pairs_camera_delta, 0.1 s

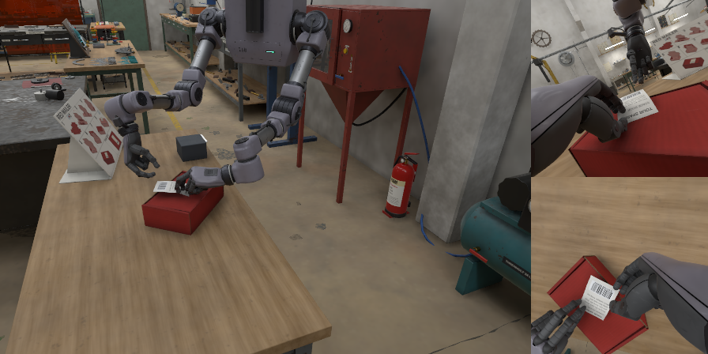R -368 -25 1203, 82 57 4, -55 78 28, 20, tips 15 29 124, 22 64 125, 5 65 125, -11 40 66, -27 38 59. L -247 46 1177, -61 64 46, 79 45 42, 16, tips 17 -39 121, 22 -63 124, 5 -75 128, -12 -40 58, -27 -38 53. Base. Camera 1447, 1 -89 -45

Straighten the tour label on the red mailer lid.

R: position x=+0 y=+0 z=+2 grip=-1 thumb thumb_x=+0 thumb_y=+0 thumb_z=+0 index index_x=+0 index_y=+0 index_z=+0 middle middle_x=+0 middle_y=+0 middle_z=+0 ring ring_x=+0 ring_y=+0 ring_z=+0 little little_x=+0 little_y=+0 little_z=-1 | L: position x=+2 y=+5 z=+7 rotation rx=+0.4 ry=+0.2 rz=-0.2 grip=-1 thumb thumb_x=-1 thumb_y=+4 thumb_z=+2 index index_x=+0 index_y=+1 index_z=+0 middle middle_x=+0 middle_y=+12 middle_z=-4 ring ring_x=+0 ring_y=-2 ring_z=-1 little little_x=+0 little_y=+0 little_z=+0 | base forward=+0 left=+0 turn_left=+0.0
